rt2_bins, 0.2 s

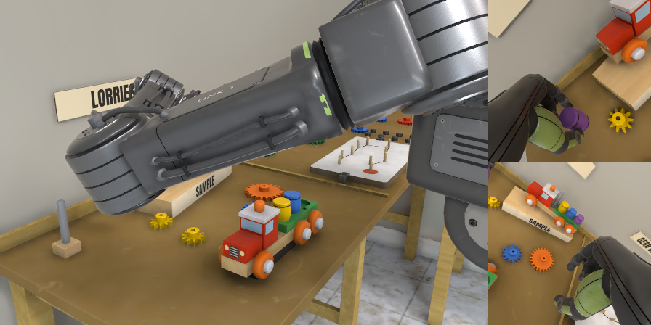R 465 -155 1051, -1 0 -100, 97 25 -1, 26, tips 15 18 124, 15 76 126, 6 43 74, -10 41 66, -21 39 60. L 615 212 904, 1 0 -100, -98 -19 -1, 17, tips 15 -24 124, 15 -69 125, 6 -44 66, -10 -40 59, -21 -40 53. Base. Camera -146 585 1244, 72 -61 -34, -65 -76 1

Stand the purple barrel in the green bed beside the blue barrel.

0 128 128 128 128 128 128 185 128 128 128 128 128 128 128 128 128 128 128 128 128 128 128 102 95 142 127 128 114 248 128 128 128 128 128 128 128 128 128 128 128 128 128 128 128 128 128 128
